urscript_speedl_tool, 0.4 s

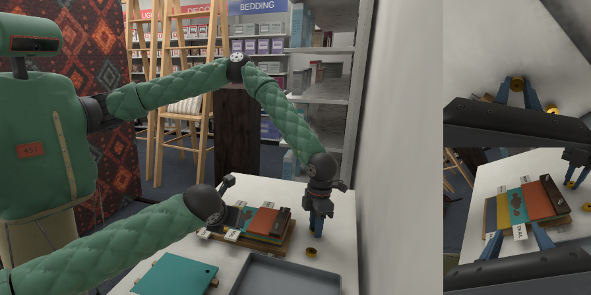R 16 434 698, 30 64 70, 92 0 -40, 60. L 285 515 772, 0 100 0, 8 0 -100, 27. Camera 530, 0 30 95, 100 1 0

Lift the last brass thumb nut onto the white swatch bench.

speedl(in_tool([0.000, 0.000, 0.000, 0.00, 0.00, 0.00]), a=5) # right
rq_move(116) # right
speedl(in_tool([0.001, 0.000, 0.001, 0.00, 0.00, 0.00]), a=5) # left
rq_move(149) # left
